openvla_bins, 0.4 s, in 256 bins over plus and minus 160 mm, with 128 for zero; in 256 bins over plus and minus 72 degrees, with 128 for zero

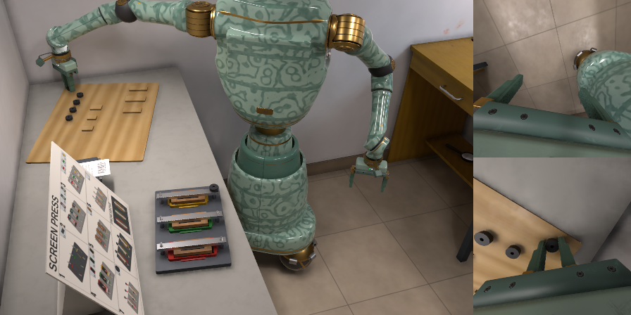R -667 -282 1866, 0 79 61, -73 -42 55, 25. L 512 113 1836, 0 79 61, -97 -14 19, 110. Base. Camera 1744, 0 -79 -61

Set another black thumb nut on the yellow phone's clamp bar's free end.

128 120 122 128 128 128 37 128 128 128 128 128 128 255 128 128 128
